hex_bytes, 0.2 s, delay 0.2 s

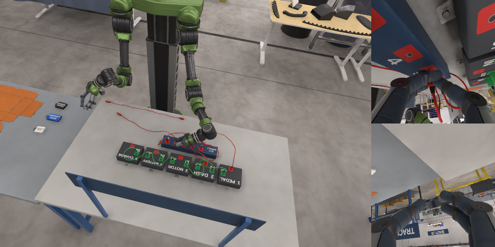R -526 986 894, -40 59 -71, 80 -15 -57, 23, tips 0 -21 145, 12 19 147, -12 19 147. L 39 1131 758, -60 74 30, -64 -21 -74, 0, tips 0 8 143, 12 5 140, -12 -13 147. Base. Camera 1203, 6 78 63, 100 -8 0

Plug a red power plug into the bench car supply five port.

800800800800800800D1680080080080080080080080080080B807806800800800FFF800800800800800800800800800800800800
